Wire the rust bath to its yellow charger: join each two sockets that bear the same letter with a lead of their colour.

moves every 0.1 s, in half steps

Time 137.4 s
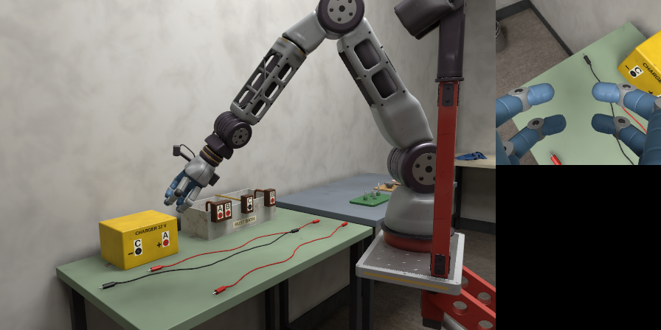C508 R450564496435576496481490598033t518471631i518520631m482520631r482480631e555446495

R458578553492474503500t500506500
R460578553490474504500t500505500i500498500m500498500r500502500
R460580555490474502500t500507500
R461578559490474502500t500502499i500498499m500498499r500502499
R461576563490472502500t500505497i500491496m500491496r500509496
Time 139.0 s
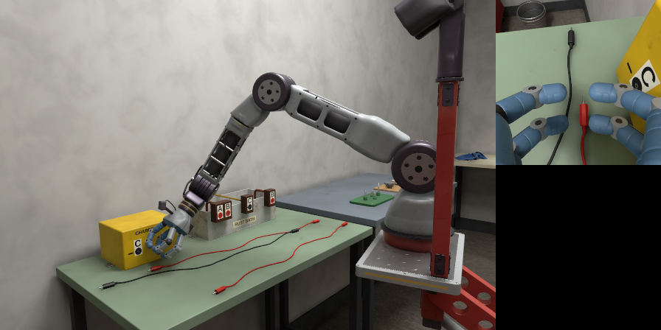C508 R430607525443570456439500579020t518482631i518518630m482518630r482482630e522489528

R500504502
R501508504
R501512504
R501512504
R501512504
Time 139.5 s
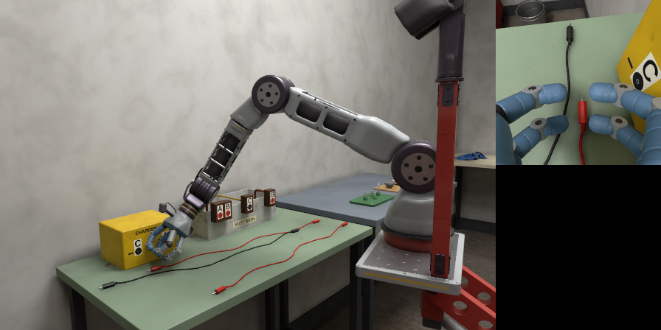C508 R430609526443570456439500579020t518482631i518518630m482518630r482482630e521491529

R501510504
R501510504
R501510504
R501512504
R501512504
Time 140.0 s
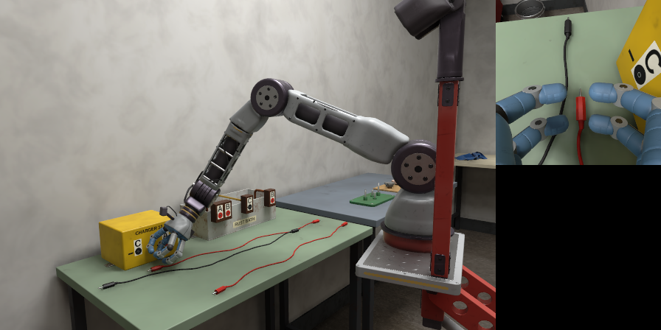C508 R431612527443570456439500579020t518482631i518518630m482518630r482482630e520493530

R501510506
R501510506
R501512504
R500512502
R500512502
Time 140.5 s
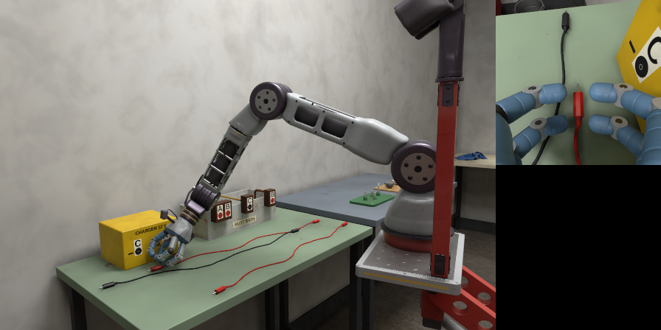C508 R431615528443570456439500579020t518482631i518518630m482518630r482482630e520495531

R500510502
R500512500
R500512500
R500512500
R500510500
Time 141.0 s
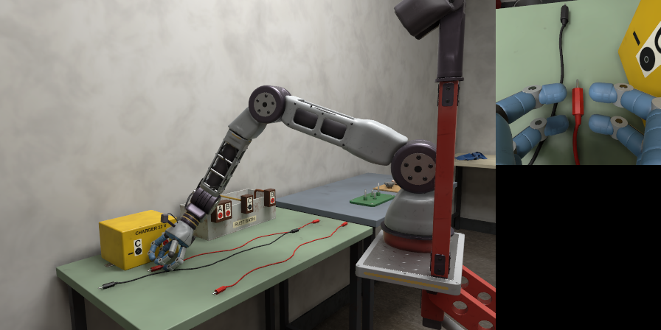C508 R431618528443570456439500579020t518482631i518518630m482518630r482482630e519498532

R500512500
R500500500
Rm500500501r500501501
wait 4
R500500500
Rt500502500i500499500m500498500r500501500
Rt500505500i500496500m500495500r500505500
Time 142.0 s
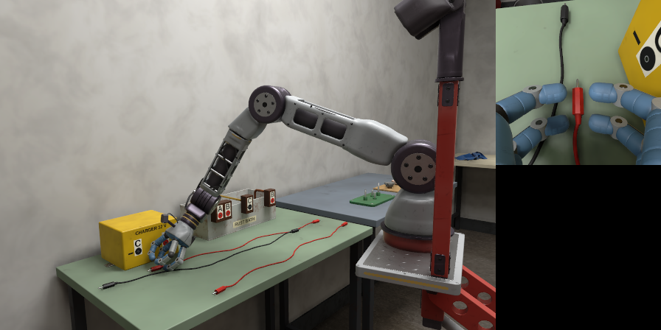C508 R431618528443570456439500579019t518483631i518518630m482518631r482482630e519498532

Rm500495500
Rt500504500i500496500m500495500r500505500
Rt500503500i500496500m500495500r500505500
Rt500503500i500496500m500495500r500505500
Rt500503500i500496501m500495500r500505500
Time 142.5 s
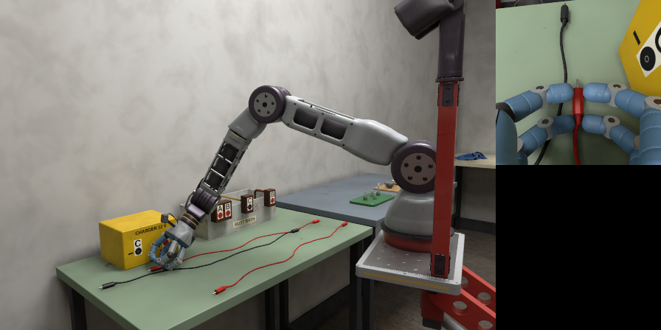C508 R431618528443570456439500579007t518489631i518512630m482510631r482489631e519498532

Rt500504500i500496501m500495500r500505500
Rt500504500i500495500m500500499r500506500
Rt500504500i500495500m500500499r500501499
Rt500504500i500495500m500500499r500500499
Rt500505500i500494500
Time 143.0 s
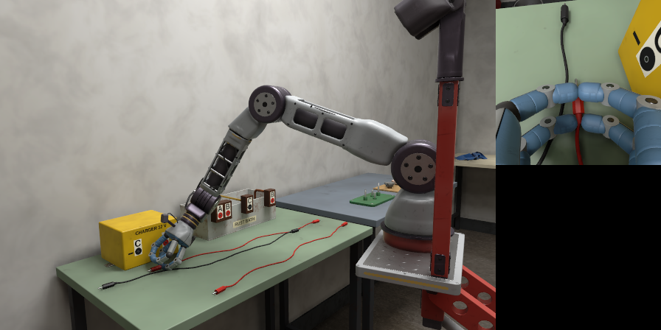C508 R431617528443570456439500579000t518494631i518507632m482510631r482491631e519498532

Rt500505499i500493499
Rt500501498i500497497m500498499r500502499
Rt500507494i500488492m500490495r500510495
Rt500514489i500479484m500480487r500519487
Rt500520484i500472475m500473478r500527478
R500498500t500520483i500470473m500471476r500529476
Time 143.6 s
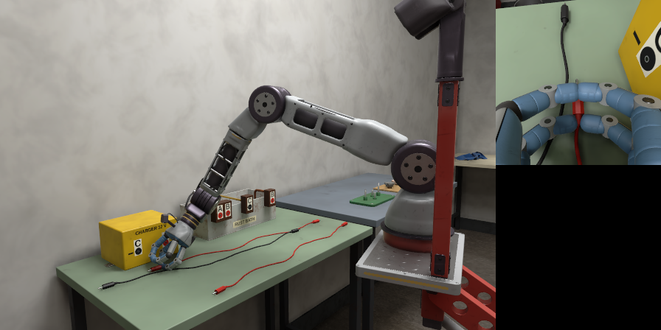C508 R431618528443570456439500579000t518496631i518505631m482509631r482491631e519498532

R504490499500506500500
R508480501500516500500
R513478506500532500500
R516482512500548502500
R520488513500556502500
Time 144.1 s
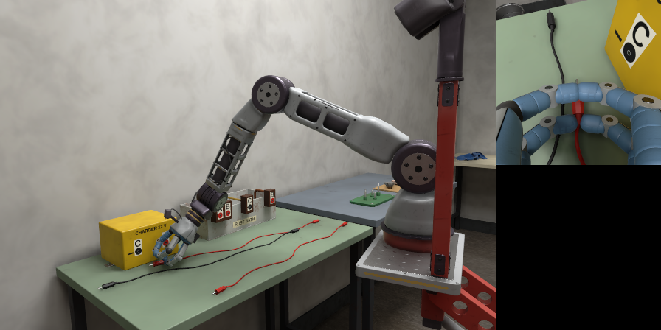C508 R433614530435569469457500590000t518496630i518505631m482509631r482491631e521490528

R520490513498556502500
R519490515498556502500
R519488515500558502500
R519488515500558500500
R517488518500558500500
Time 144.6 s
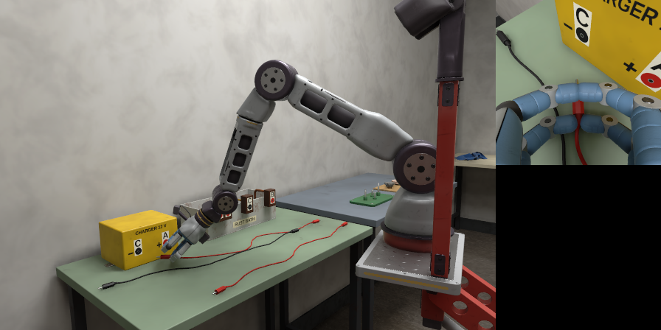C508 R438611535427569505507500600000t518496630i518505631m482509631r482491631e523482519

R515488518500558500500
R513486518500558498500
R511486519498558498500
R509488519498558500500
R507490517500552500500
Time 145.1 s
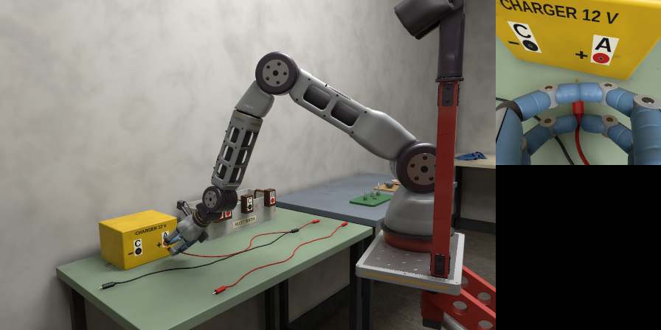C508 R442608541440570539554500584000t518496630i518505631m482509631r482491631e522479508

R501492516500542500500
R493496519500530500500
R489500518500518500500
R492502511
R497500505
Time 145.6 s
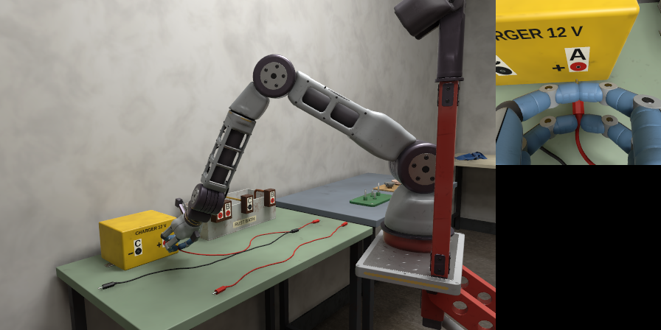C508 R442607545451570552572500569000t518496630i518505631m482509631r482491631e520481505

hold
hold
R498500500500502500500
hold
R498500502
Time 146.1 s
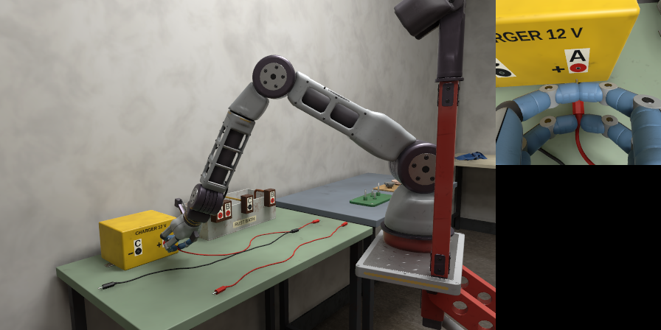C508 R441607545451570552573500568000t518496630i518505631m482509631r482491631e520481505

R497498507
R495498509
R495498507
R495500507
R493500507
